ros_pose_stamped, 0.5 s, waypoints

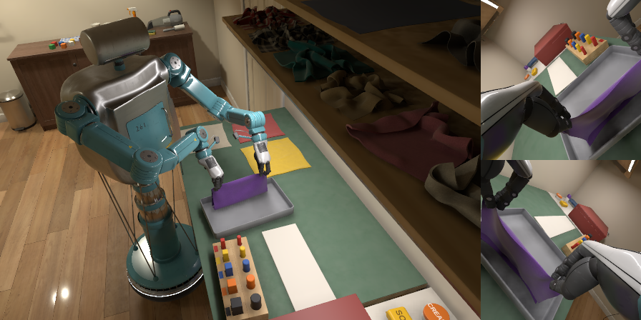R 410 28 120, 0 0 -100, 90 -44 0, 0, tips 15 31 123, 21 45 124, 3 45 124. L 528 183 124, 0 0 -100, -79 62 0, 0, tips 15 -33 124, 21 -46 124, 3 -45 125. Base. Camera 1078 -771 1033, -45 66 -60, 85 53 -6
right_pose: {position: {x: 0.4097, y: 0.0283, z: 0.1203}, orientation: {x: -0.850, y: -0.527, z: 0.002, w: 0.001}}
right_gripper: {position: 0.0000}
right_thumb: {thumb_x: 0.0151, thumb_y: 0.0312, thumb_z: 0.1234}
right_index: {index_x: 0.0205, index_y: 0.0451, index_z: 0.1238}
right_middle: {middle_x: 0.0029, middle_y: 0.0446, middle_z: 0.1243}
left_pose: {position: {x: 0.5277, y: 0.1829, z: 0.1243}, orientation: {x: -0.437, y: 0.899, z: -0.002, w: 0.001}}
left_gripper: {position: 0.0000}
left_thumb: {thumb_x: 0.0150, thumb_y: -0.0331, thumb_z: 0.1243}
left_index: {index_x: 0.0213, index_y: -0.0463, index_z: 0.1243}
left_middle: {middle_x: 0.0028, middle_y: -0.0451, middle_z: 0.1248}
base: {forward: 0.0000, left: 0.0000, turn_left: 0.000}

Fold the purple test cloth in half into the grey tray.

right_pose: {position: {x: 0.4017, y: 0.0339, z: 0.1184}, orientation: {x: -0.850, y: -0.527, z: 0.002, w: 0.001}}
right_thumb: {thumb_x: 0.0173, thumb_y: 0.0544, thumb_z: 0.1153}
right_index: {index_x: 0.0188, index_y: 0.0300, index_z: 0.1158}
right_middle: {middle_x: 0.0053, middle_y: 0.0377, middle_z: 0.1202}
left_pose: {position: {x: 0.5220, y: 0.1876, z: 0.1223}, orientation: {x: -0.435, y: 0.900, z: -0.001, w: 0.001}}
left_thumb: {thumb_x: 0.0183, thumb_y: -0.0603, thumb_z: 0.1139}
left_index: {index_x: 0.0185, index_y: -0.0309, index_z: 0.1160}
left_middle: {middle_x: 0.0049, middle_y: -0.0381, middle_z: 0.1208}
base: {forward: 0.0000, left: -0.0001, turn_left: 0.000}
